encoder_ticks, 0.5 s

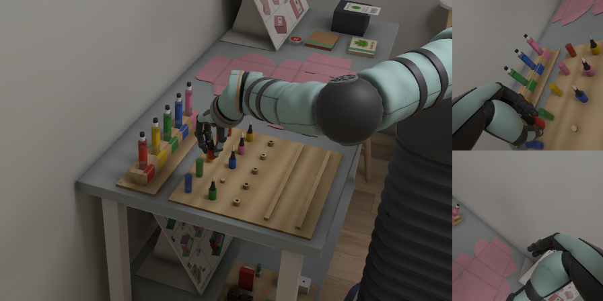R joints 116 76 -70 123 -123 106 -139, 419 -156 424, 0 0 -100, 100 0 0, 81, tips 13 -10 103, 18 89 104, 3 90 105. L joints 47 84 -62 110 71 -41 45, 481 337 91, 0 0 -100, -95 30 0, 10, tips 13 -26 105, 20 -49 106, 6 -48 105. Torso joints 272. Base. Camera -19 1213 765, 39 -73 -56, -87 -50 5
3368,2911,1251,3451,648,3255,468,81,13,-10,103,18,89,104,3,90,105,2585,3009,1346,3301,2858,1576,2557,10,13,-26,105,20,-49,106,6,-48,105,272,0,0,2048

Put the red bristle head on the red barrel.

3367,2911,1251,3451,648,3254,468,81,13,-10,103,18,89,104,3,90,105,2699,2939,1367,3214,2855,1210,3077,0,13,-33,103,19,-44,105,6,-44,104,272,0,0,2048
